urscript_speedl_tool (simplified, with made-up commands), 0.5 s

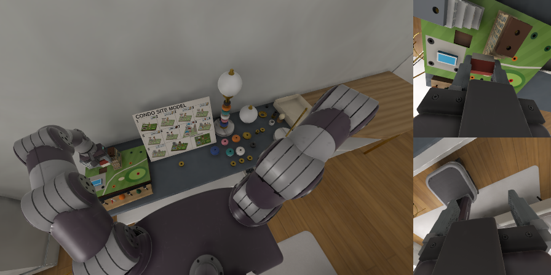R 299 735 246, 0 100 1, 100 0 9, 94. L -536 760 355, 0 100 1, 88 0 47, 39. Base. Camera 874, 0 83 56, 100 0 0

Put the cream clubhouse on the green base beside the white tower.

right: speedl(in_tool([0.000, -0.001, 0.000, 0.00, 0.00, 0.00]), a=5)
right: rq_move(0)
left: speedl(in_tool([0.023, -0.096, 0.102, -0.01, 0.01, 0.25]), a=5)
left: rq_move(254)
set_base([0.000, 0.000, 0.000])
